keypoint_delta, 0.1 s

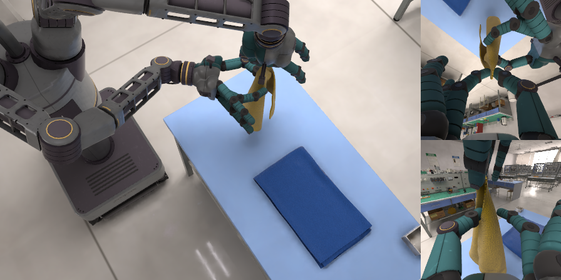R 116 1235 708, 99 3 -16, -16 0 -99, 32, tips 0 -31 232, 37 164 207, 0 29 235, -37 163 208. L 127 1134 729, 4 96 26, -98 -1 21, 0, tips 0 17 233, 37 -124 232, 0 -11 235, -37 -124 232. Camera 2396, -4 93 37, 100 5 0

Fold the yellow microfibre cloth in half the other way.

R500500500501500504499500496t500499500i500500500m500500500r500501499 L500500500t500483492i500499500m500527487r500500500
